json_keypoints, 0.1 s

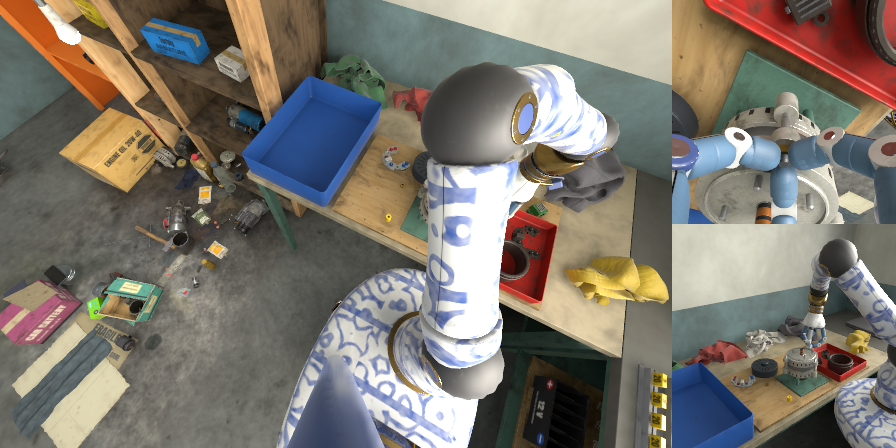R 439 3 137, -4 16 -99, -100 3 5, 7, tips 0 -12 132, 10 6 132, -10 6 133. Base. Camera -8 180 711, 35 19 -92, 48 -88 0
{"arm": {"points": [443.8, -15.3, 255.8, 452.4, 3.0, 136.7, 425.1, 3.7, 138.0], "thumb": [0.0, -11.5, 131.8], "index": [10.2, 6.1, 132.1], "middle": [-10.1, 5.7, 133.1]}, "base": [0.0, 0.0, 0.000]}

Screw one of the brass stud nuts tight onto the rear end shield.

{"arm": {"points": [443.9, -14.6, 254.2, 450.6, -2.8, 134.2, 427.0, 9.7, 137.1], "thumb": [0.0, -12.7, 131.8], "index": [10.7, 5.6, 132.1], "middle": [-10.6, 5.2, 133.1]}}
